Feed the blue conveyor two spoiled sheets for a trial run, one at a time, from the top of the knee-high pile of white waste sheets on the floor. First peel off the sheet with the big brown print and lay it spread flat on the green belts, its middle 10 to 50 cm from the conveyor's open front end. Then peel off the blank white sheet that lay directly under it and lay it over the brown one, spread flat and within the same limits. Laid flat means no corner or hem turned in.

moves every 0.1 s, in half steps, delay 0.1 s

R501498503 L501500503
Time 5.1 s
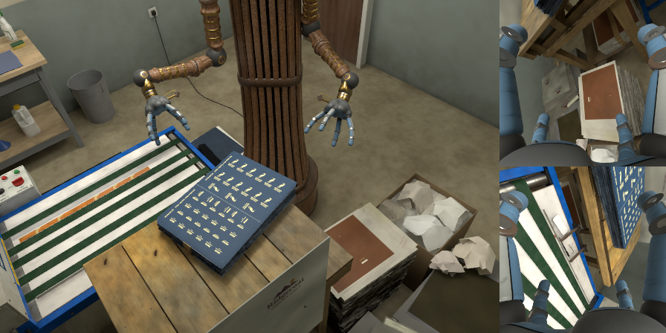C546 R382792593541562434447457427195t500390679i609500679m500609679r391500679e433766704 L562814591457553427417508555195t500610679i610500679m500390679r390500679e556755737

Ri503500499r497500499
Ri513500494r487500494
Ri523500489r477500489
Ri526500486r474500486
Ri522500486r478500486 L499498502
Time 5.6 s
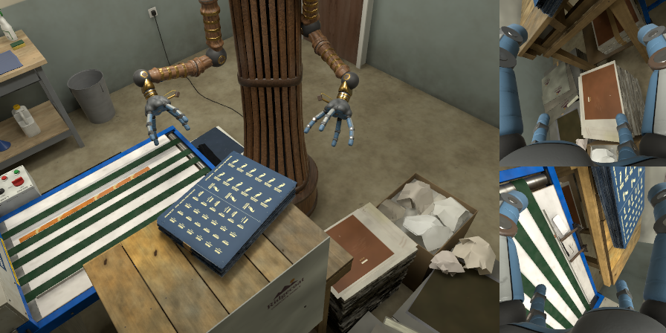C546 R382792593541562434447457427195t500390679i626500672m500609679r374500672e433766704 L562814591457553427417508555195t500610679i610500679m500390679r390500679e556755737

Ri515500488r485500488
Ri509500492r491500492
hold
Rt500501500 Lt500499500i499500500m500501500r501500500
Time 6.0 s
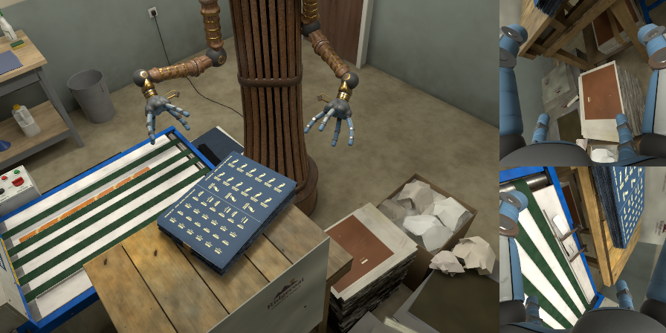C546 R382792593541562434447457427195t500390679i644500659m500609679r356500659e433766704 L562814591457553427417508555195t500610679i610500679m500390679r390500679e556755737

R511498493503500505500t500506500m500494500 L503498499503498499500t500494500i494500500m500506500r506500500
R526496479506498513500t500511500m500489500 L504498493506496494500t500488500i488500500m500512500r512500500
R550494464512496523500t500511500m500489500 L508496488510492489500t500489500i488500500m500512500r512500500
R572492452517494531500t500509500m500489500 L512494483513490485500t500491500i489500500m500511500r511500500
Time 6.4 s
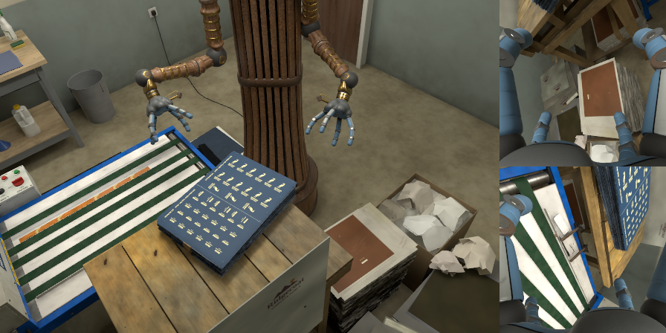C546 R386792590538567437451457425183t500399679i645500658m500601679r355500657e433766704 L562814589460557428416509553182t500601679i601500679m500399679r399500679e555755737

R593492448518494535500t500506500m500489500 L515494480516488484500t500494500i489500500m500511500r511500500
R608492447515492537500t500505500m500489500 L517494474516486482500t500495500i489500500m500511500r511500500
R620492455514488536500t500505500m500489500 L522494471517484480500t500495500i489500500m500511500r511500500
R625490465510486533500t500507500m500489500 L526492471519484481500t500493500i489500500m500511500r511500500
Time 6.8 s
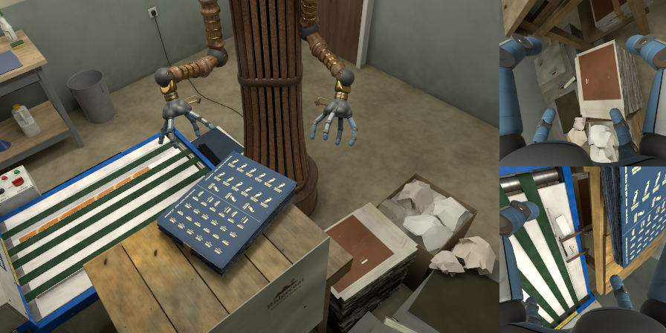C546 R406791578521583449467457416161t500408679i645500657m500588679r354500657e435766703 L566813584475569432413514546160t500592679i587500679m500413679r413500679e553757732

R628492474506486527500t500508500m500489500 L535492465519484481500t500492500i489500500m500511500r511500500
R630494483502486520500t500508500m500489500 L543490457519484481500t500491500i488500500m500512500r512500500
R630494490499484515500t500508500m500489500 L553490454516484482500t500491500i488500500m500512500r512500500
R630494494498482512500t500508500m500489500 L560490452514484483500t500491500i488500500m500512500r512500500
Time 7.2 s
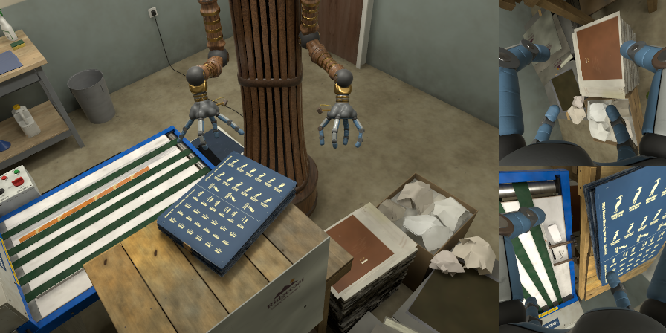C546 R434790572510588454485456412139t500417679i645500657m500575679r354500657e436766701 L575812575494580440410521538137t500582679i574500679m500426679r426500679e552761720

R629496498497480510500t500508500m500488500 L565490450513484485500t500491500i488500500m500512500r512500500
R628496500496480507500t500508500m500488500 L569490449513486485500t500491500i488500500m500512500r512500500
R629496498496480505500t500508500m500488500 L572490448510488489500t500490500i488500500m500512500r512500500
R627498497497478503500t500510500m500487500 L573490450507490492500t500488500i488500500m500512500r512500500
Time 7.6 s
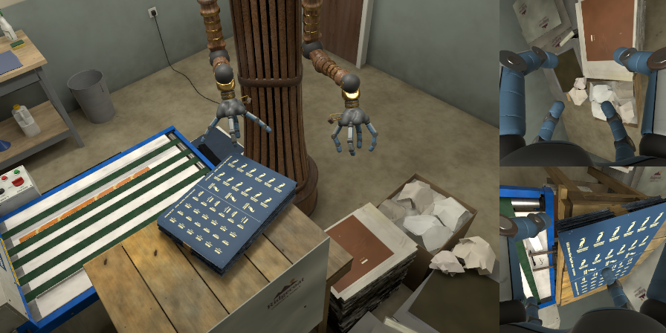C546 R463790570509588454501454411115t500427679i646500657m500561679r354500657e437766699 L590810564509585448409528530111t500571679i560500679m500440679r440500679e554765701

R626500495497478501500t500511500m500487500 L575490451504492493500t500488500i487500500m500513500r512500500
R626502495498480499500t500512500m500487500 L576490453502492492500t500488500i487500500m500513500r513500500
R627502491498480499500t500512500m500487500 L574490453502492494500t500487500i487500500m500513500r513500500
R626504488497478501500t500513500m500494500 L576490453502492494500t500487500i487500500m500513500r513500500
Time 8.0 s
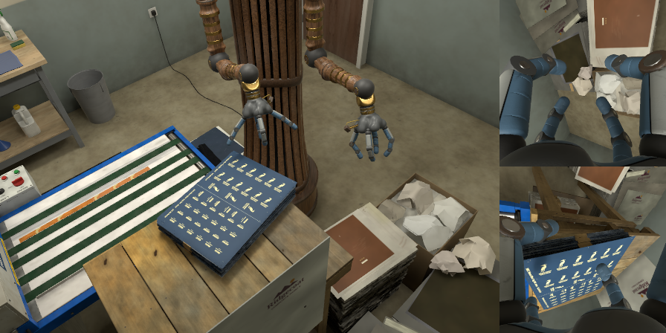C546 R492790568514588454516453413086t500440679i646500657m500546679r354500657e437765689 L608809552516586452409531526082t500556679i545500679m500455679r454500679e557766683

R625508484497480501500t500513499m500494499e506482418 L576490453499494496500t500487500i487500500m500513500r513500500
R623512479497480501500t500513499m500496499 L576490455499494496500t500487500i487500500m500513500r513500500
R620518474499480502500t500503499m500497499 L576488455499494496500t500487499i488500499m500512499r512500499
R620522474500482500500t500507497i498500502m500486495r502500502 L574488455497494495500t500487499i493500499m500507499r507500499
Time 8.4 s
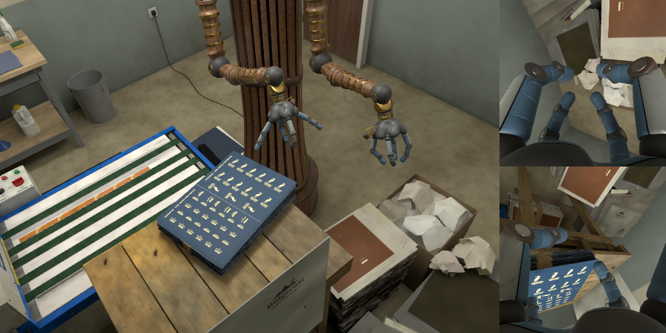C546 R520793563518588455530452418063t500456679i646500657m500539679r354500657e439761672 L625808541521586453408534522050t500540679i530500680m500470680r469500680e561763667

R617528471500482500500t500502500i501500500m500499500r499500500 L574490455497494495500t500487499i495500499m500505499r505500499
R614536468502482501500 L572490458497494495500t500498499i495500498m500505498r505500498
R608544466502484501500t500501502 L567488461496496494500t500491495i480500491m500519491r520500491
R600552465502484501500t500503501 L560490465496496494500t500497501i500500501m500500501r500500501
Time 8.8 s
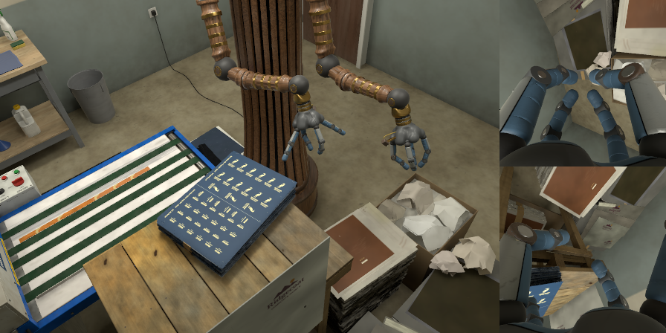C546 R546801555521589459541454422058t500459678i647500657m500536678r353500657e448752652 L642806530525585453409537517031t500528678i523500678m500477678r477500678e566759652

R579550471501486498500t500503499i499500501m500494498r501500501 L549492472496496494500t500499502
R553538479501490496500t500512495i496500504m500481492r504500504 L538492479496496494500t500501503
R526522490t500501500i499500500m500501500r501500500 L521492488t500499501
R506506496m500507503 Lr499500500
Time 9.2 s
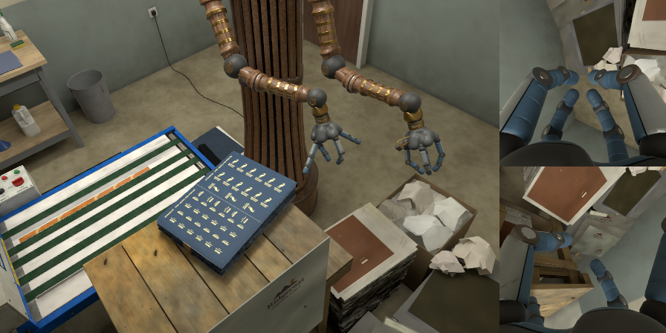C546 R563811549524589462548455425041t500467676i645500659m500527674r355500659e461742640 L653805523529583452409540514028t500525679i523500679m500477679r477500679e571755643

Ri502500498r498500498 L497496503
hold
R497498501
hold
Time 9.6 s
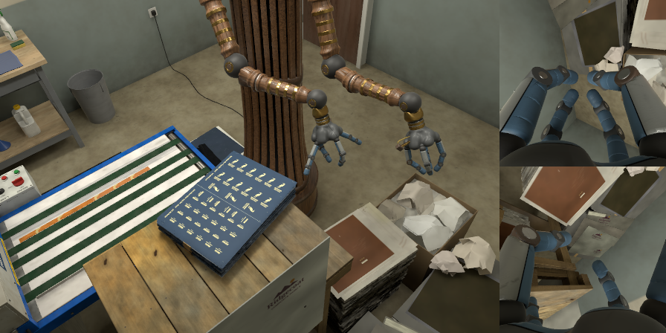C546 R563811549525589462548455425055t500463679i646500657m500537679r354500657e462741640 L653805523529582451410540514027t500524679i524500679m500477679r477500679e571754643

hold
L499496504
hold
hold
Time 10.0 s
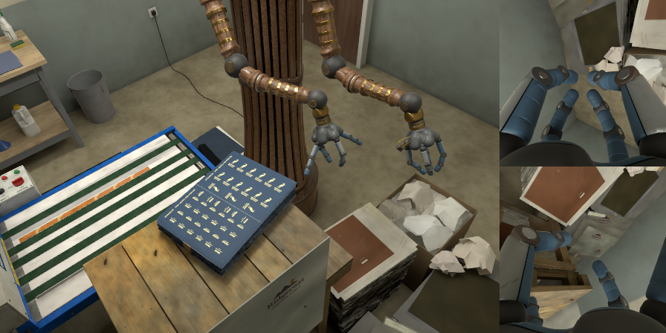C546 R563812549525589462548455425056t500463679i646500658m500538679r354500658e463741639 L653805523529582451410540514027t500524679i524500679m500477679r477500679e571754643

hold
L497496503
hold
R497504503 L499504504
R499512504e503508490 L499512504e504512493
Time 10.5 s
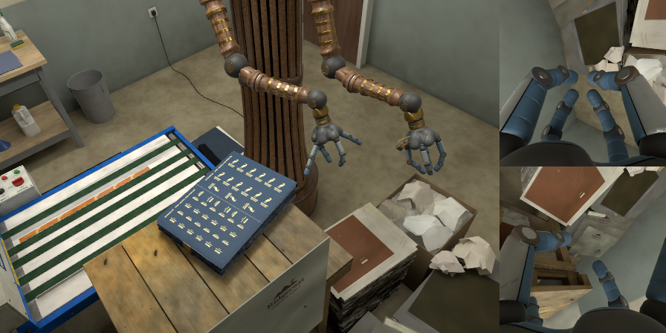C546 R563812549525589462548455425056t500463679i646500658m500538679r354500658e462741639 L653805523529582451410540514027t500524679i524500679m500477679r477500679e571754643

R499524504e503522490 L497522503e504526493
R497532501e504532493 L497532501e502534492
R497540503e508534496 L499540502e502536492
R499548504e508534496 L499548502e504538493
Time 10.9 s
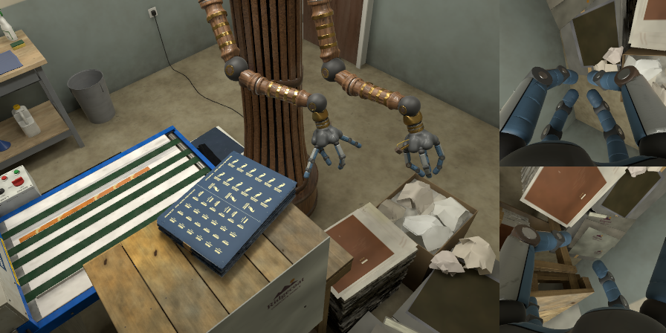C546 R563817549525589462548455425056t500463679i646500658m500538679r354500658e462746639 L653810523529582451410540514027t500524679i524500679m500476679r477500679e571760643

R499546504e508534496 L497544503e504538495
R499540504e506534496 L497538503e502536494
R497538503e506534496 L499534504e502536492
R497538503e506534496 L499536502e504536493
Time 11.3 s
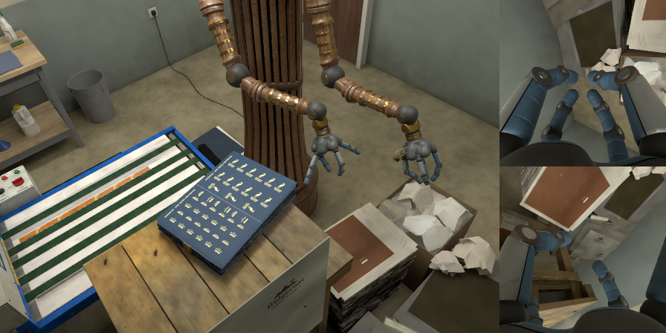C546 R563828549525589462548455425056t500463679i646500658m500538679r354500658e462755639 L653821523529582451410540514027t500524679i524500679m500476679r477500679e571769643

R497536501e506534494 L497534501e504536493
R497536501e506534494 L497536501e502536492
R497536501e506534496 L499536504e502536492
R499534504e506534496 L499534504e502536492
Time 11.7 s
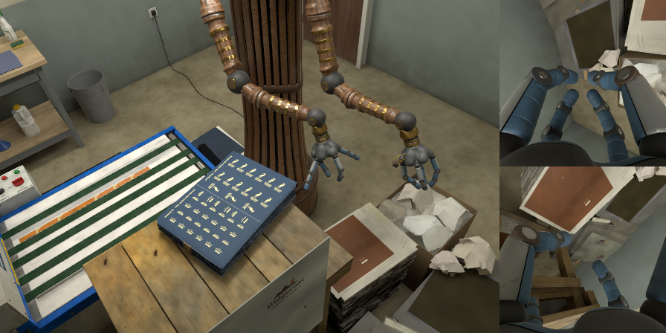C546 R563836549525589462548455425056t500463679i646500658m500538679r354500658e462763639 L653830523529582451410540514027t500524679i524500679m500476679r477500679e571777643

R499536504e506534496 L497536503e504536493
R497536503e506534496 L497536501e504536493
R497538503e506534496 L499536502e504536493
R497536501e506534496 L499534502e502536492
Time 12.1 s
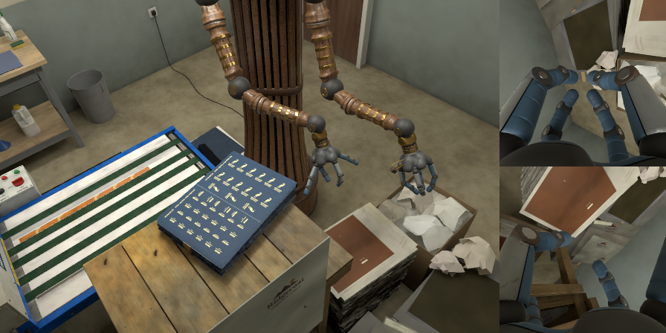C546 R563845549525589462548455425056t500463679i646500658m500538679r354500658e462772639 L653839523529582451410540514027t500524679i524500679m500476679r477500679e571786643

R499536502e506534494 L497536503e502536492
R499534504e506534496 L497534503e502536494
R497534503e506534496 L499534502e504536495
R497536503e506534496 L499534502e504536493
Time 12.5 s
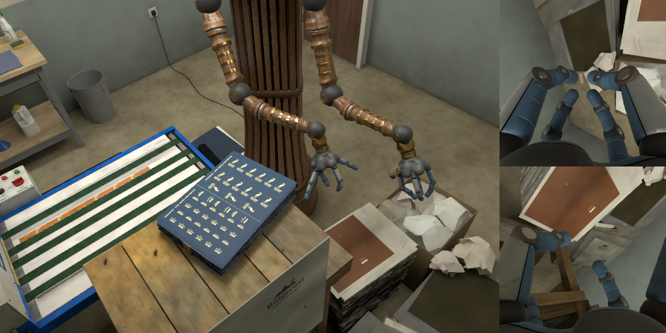C546 R563854549525589462548455425056t500463679i646500658m500538679r354500658e462781639 L653847523529582451410540514027t500524679i524500679m500476679r477500679e571795643

R497538501e506534494 L497536503e502536492
R499538502e506534496 L497538503e502536494
R499536502e506534496 L499536502e504536493
R497530503e504534495 L499530502e504536493
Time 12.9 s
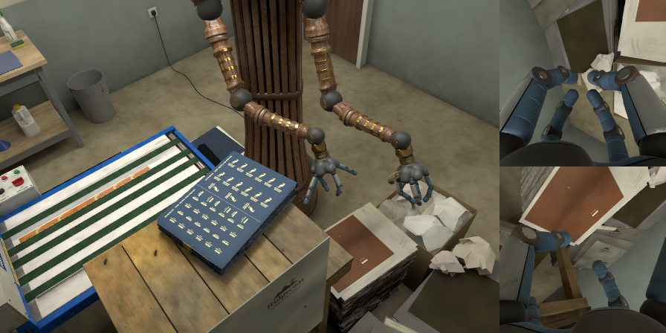C546 R563862549525589462548455425056t500463679i646500658m500538679r354500658e462789639 L653856523529582451410540514027t500524679i524500679m500476679r477500679e571804643

R497520503e502532494 L497520501e502532492
R499510502e504516495 L497508503e502518492
R499502502
hold
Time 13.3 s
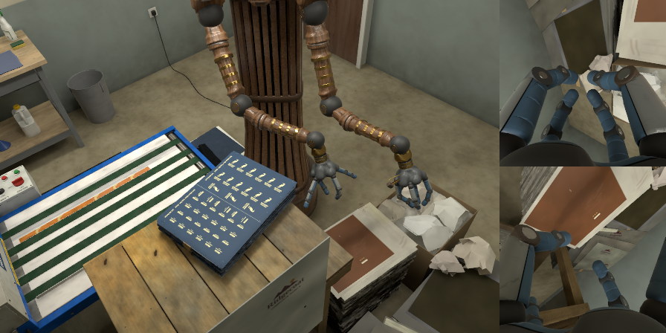C546 R563868549525589462548455425056t500463679i646500658m500538679r354500658e462797639 L653861523529582451410540514027t500524679i524500679m500476679r477500679e571811643

L499500502
L499500502
hold
R497500503 L497500503
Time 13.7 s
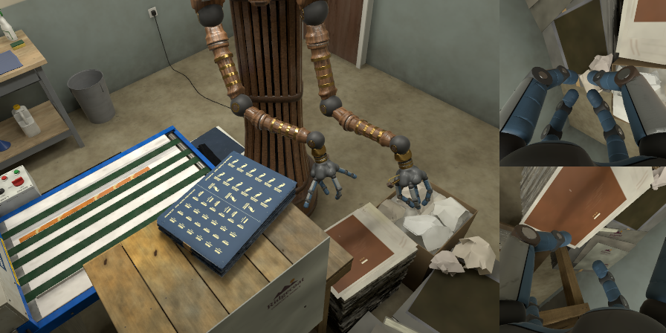C546 R563868549525589462548455425056t500463679i646500658m500538679r354500658e462796639 L653861523529582451410540514027t500524679i524500679m500476679r477500679e571811643

R497506503e506504496 L497506501e502506494
R499518504e506514496 L499516502e502516492
R499528502e506526496 L499526502e504528495
R497534501e506534496 L497534501e504536495
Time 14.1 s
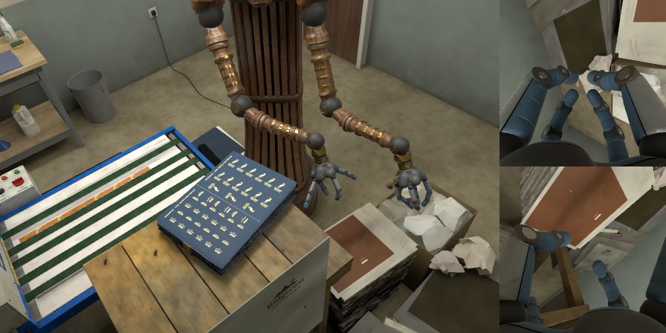C546 R563870549525589462548455425056t500463679i646500658m500538679r354500658e462798639 L653863523529582451410540514027t500524679i524500679m500476679r477500679e571812643

R497542501e506536496 L499544504e502538494
R497548501e508536496 L499548504e502538494
R499546504e508536496 L497544501e504538495
R499540504e505536497 L497538501e504538495
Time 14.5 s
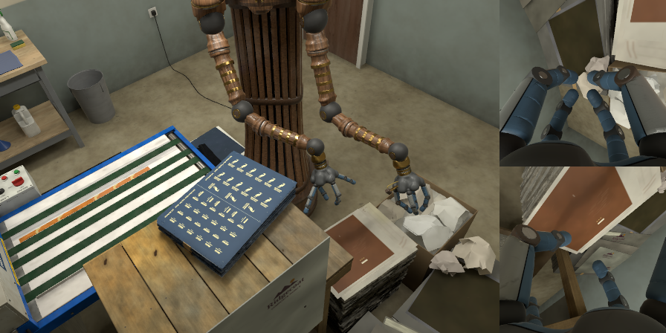C546 R563880549525589462548455425056t500463679i646500658m500538679r354500658e462807639 L653873523529582451409540514027t500524679i524500679m500476679r477500679e571821643

R497538501e506536496 L499536502e502536494
R497538501e506534496 L499538502e502536494
R499536502e506534496 L497536501e502536494
R499534502e506534496 L497532501e502536494
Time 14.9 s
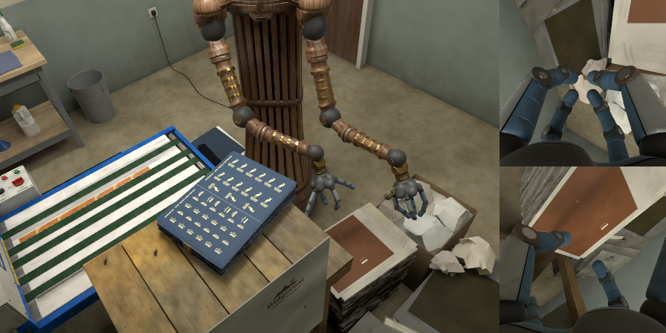C546 R563889549525589462548455425056t500463679i646500658m500538679r354500658e463816639 L653883523529582451410540514027t500524679i524500679m500476679r477500679e571830643

R497538501e506536496 L499536504e504536495
R497538501e504536495 L499536502e504538495
R497538503e504538495 L499538502e502538494
R497536501e505536497 L499534502e502538494
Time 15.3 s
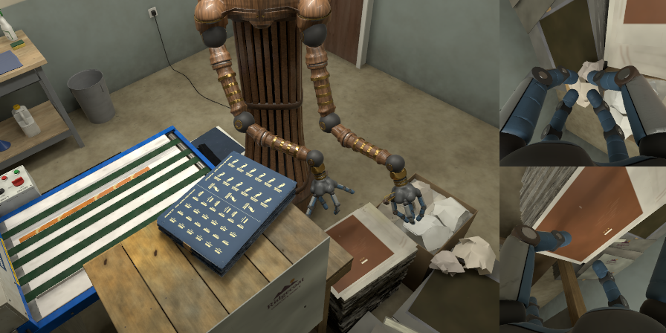C546 R563898549525589462548455425056t500463679i646500658m500538679r354500658e463825639 L653891523529582451410540514027t500524679i524500679m500476679r477500679e571839643

R499538502e505536497 L497536501e502538494
R499538504e506536496 L497538501e504538495
R497538503e504536495 L499538502e504538495
R499536502e506536496 L499536504e502538494
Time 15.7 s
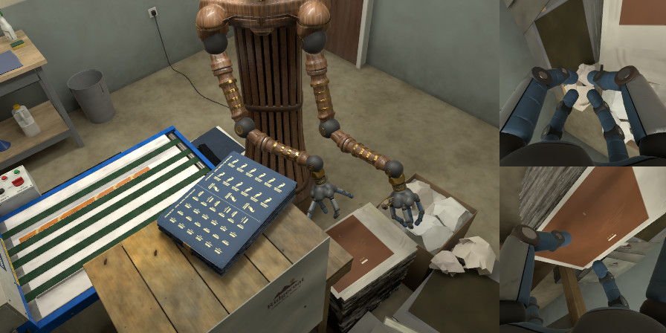C546 R563907549525589462548455425056t500463679i646500658m500538679r354500658e463834639 L653900523529582451410540514027t500524679i524500679m500476679r477500679e571848643

R499536502e506536496 L497536501e502538494
R499538502e505536497 L499538502e504538495
R497538501e505536497 L499536502e504538495
R499538502e505536497 L499536502e502538494
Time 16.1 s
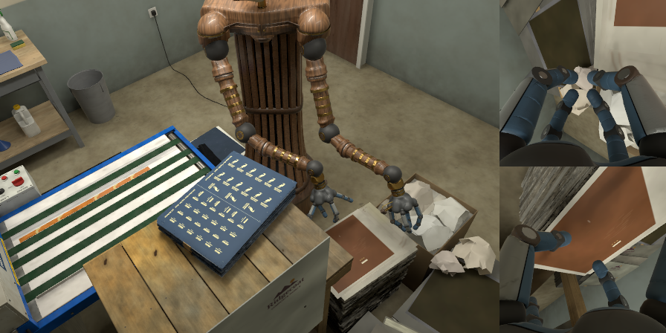C546 R563915549525589462548455425056t500463679i646500658m500538679r354500658e463843639 L653909523529582451410540514027t500524679i524500679m500476679r477500679e571857643

R497534501e504536495 L499532502e502538494
R497526501e502536494 L497524501e502538494
R497514501e503524497 L497514501e502524494
Re505506497
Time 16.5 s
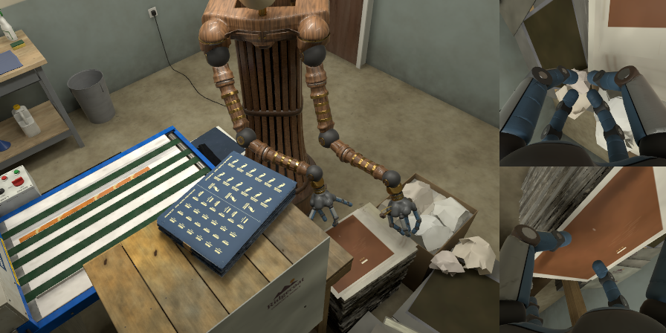C546 R563923549525589462548455425056t500463679i646500658m500538679r354500658e462851639 L653916523529582451410540514027t500524679i524500679m500476679r477500679e571866643

hold
hold
hold
R499500502
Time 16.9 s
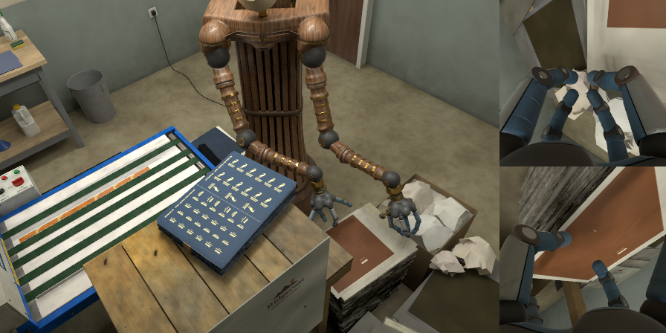C546 R563924549525589462548455425056t500463679i646500658m500538679r354500658e462853639 L653917523529582451410540514027t500524679i524500679m500476679r477500679e571867642

R499502502 L499502502
R499520502 L499522502
R499540502 L499544504
R499560504 L501564504
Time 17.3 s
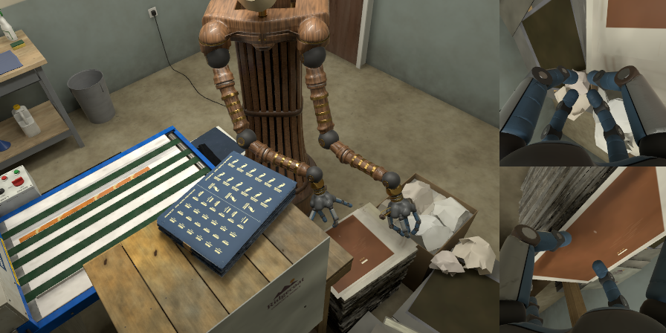C546 R563926549525589462548455425056t500463679i646500658m500538679r354500658e463853639 L653919523529582451410540514027t500524679i524500679m500476679r477500679e571867642

R497568503 L501572503
R497562503497498501500 L499560502
R497546501 L497542501
R499530504500500500500 L497530503
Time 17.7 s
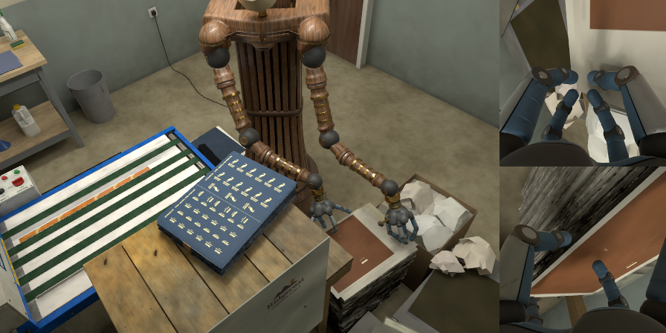C546 R563940549524589462549455425056t500463679i646500658m500538679r354500658e466852640 L653934523529582451409540514027t500524679i524500679m500476679r477500679e572867643

R497520503 L497520503
R486510504 L499512504
R477510507 Lt500504502
R468508507 Lt500505502r498502501
